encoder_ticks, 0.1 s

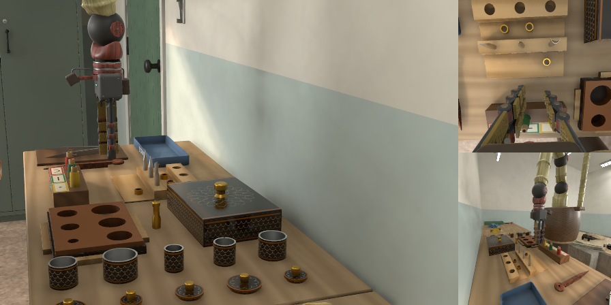R joints -35 24 43 97 2 17 29, 418 273 114, -1 0 -100, 8 -100 0, 35. Torso joints 409. Camera 345 -1112 449, 25 94 -25, 97 -25 1
1652,2316,2534,3152,2067,2238,2373,35,409

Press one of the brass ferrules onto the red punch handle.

1655,2372,2498,3072,2056,2290,2381,35,409
